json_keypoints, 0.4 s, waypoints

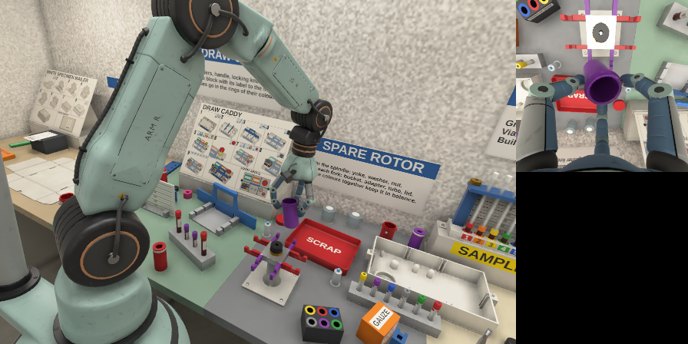R 404 -182 1058, -8 2 -100, 50 86 -2, 48, tips 0 -35 146, 32 20 147, -19 11 143. Base. Camera -235 -369 1474, 81 38 -44, 46 -89 8
{"arm": {"points": [412.9, -184.2, 1177.5, 386.6, -211.0, 1058.6, 420.6, -152.3, 1057.2], "thumb": [0.0, -35.4, 146.3], "index": [32.1, 19.8, 146.9], "middle": [-19.4, 11.5, 143.3]}, "base": [0.0, 0.0, 0.000]}

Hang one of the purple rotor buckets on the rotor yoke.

{"arm": {"points": [409.3, -185.2, 1147.2, 387.9, -206.0, 1028.1, 411.9, -159.4, 1027.2], "thumb": [0.0, -26.1, 144.1], "index": [20.1, 4.9, 141.8], "middle": [-18.8, 10.4, 142.7]}}
